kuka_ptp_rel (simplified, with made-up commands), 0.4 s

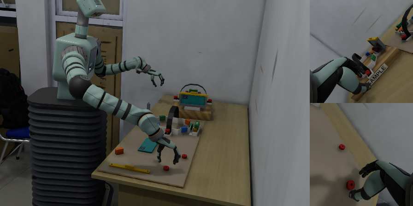R joints 33 80 -46 78 91 -34 15, 517 -523 57, 0 0 -100, 100 0 0, 49, tips 13 9 105, 17 70 106, 4 70 105. L joints 4 48 8 121 61 -68 30, 480 357 155, 30 -5 -95, -94 16 -31, 26, tips 13 -20 104, 18 -58 105, 3 -59 106. Torso joints 238. Base. Camera 430 -1714 685, 2 95 -30, 100 0 6

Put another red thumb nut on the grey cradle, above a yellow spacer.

R: PTP_REL {A1 -0.39, A2 -2.55, A3 -0.50, A4 -2.27, A5 -1.95, A6 1.45, A7 -0.19}
R: GRIP(39.0)
R: SET_thumb({thumb_x -0.1, thumb_y 5.5, thumb_z 0.1})
R: SET_index({index_x 0.0, index_y -4.2, index_z 0.0})
R: SET_middle({middle_x 0.0, middle_y -4.9, middle_z 0.0})
L: GRIP(26.1)
